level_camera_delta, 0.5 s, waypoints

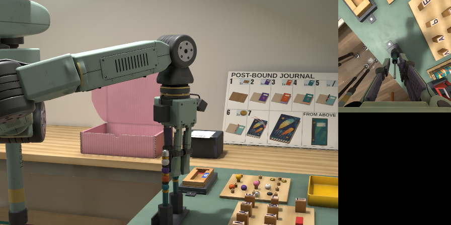R 13 258 986, 0 100 0, 63 0 -78, 23. Camera 369, 0 14 99, 100 0 0

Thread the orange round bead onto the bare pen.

R507420507
